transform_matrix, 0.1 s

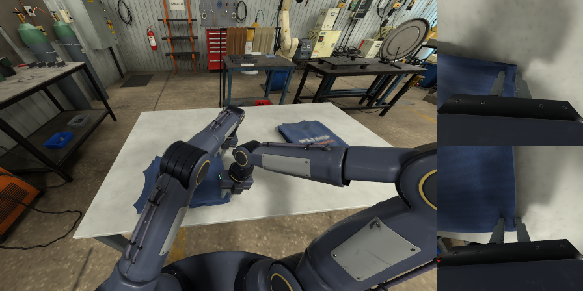R 331 -69 821, -1 26 -97, 3 -97 -26, 21. L 543 -60 820, -1 26 -97, 3 -96 -26, 22. Base. Camera 55 -10 1338, 73 -7 -68, -10 -99 0
right matrix: 0.999 0.034 -0.005 0.331 0.034 -0.965 0.258 -0.069 0.004 -0.258 -0.966 0.821; gripper: 0.021
left matrix: 0.999 0.031 -0.006 0.543 0.032 -0.965 0.262 -0.060 0.002 -0.262 -0.965 0.820; gripper: 0.022
base: 0.000 0.000 0.000

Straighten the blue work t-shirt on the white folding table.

right matrix: 0.999 0.033 -0.006 0.331 0.034 -0.965 0.259 -0.067 0.003 -0.259 -0.966 0.821; gripper: 0.015
left matrix: 0.999 0.031 -0.007 0.543 0.032 -0.964 0.262 -0.058 0.001 -0.263 -0.965 0.821; gripper: 0.015
